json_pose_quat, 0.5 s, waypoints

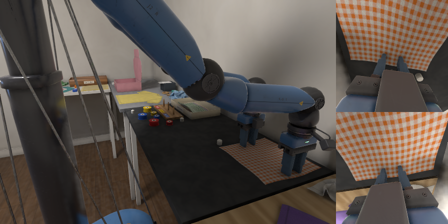R 632 -194 783, 0 0 -100, 99 16 0, 34. L 600 -4 783, 0 0 -100, -99 -16 0, 34. Base. Camera 163 -626 1151, 17 93 -32, 98 -18 -1
{"right": {"position": [0.632, -0.194, 0.783], "rotation": [0.001, 0.648, 0.762, 0.000], "gripper": 0.034}, "left": {"position": [0.600, -0.004, 0.783], "rotation": [0.002, -0.761, 0.648, 0.001], "gripper": 0.034}, "base": [0.000, 0.000, 0.000]}

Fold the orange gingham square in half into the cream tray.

{"right": {"position": [0.632, -0.194, 0.781], "rotation": [-0.002, 0.648, 0.761, 0.001], "gripper": 0.022}, "left": {"position": [0.600, -0.005, 0.780], "gripper": 0.022}}
